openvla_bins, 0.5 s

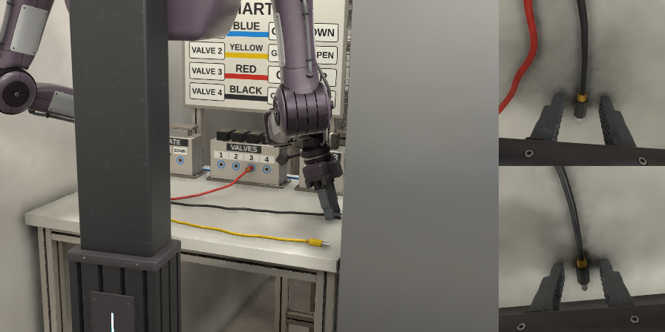R 189 104 1541, 27 96 11, 39 -21 90, 38. L -316 63 1681, -27 88 38, -52 19 -83, 38. Base. Camera 478, 1 -97 -24

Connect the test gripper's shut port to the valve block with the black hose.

128 128 128 128 128 128 0 128 129 128 128 128 128 0 128 128 128
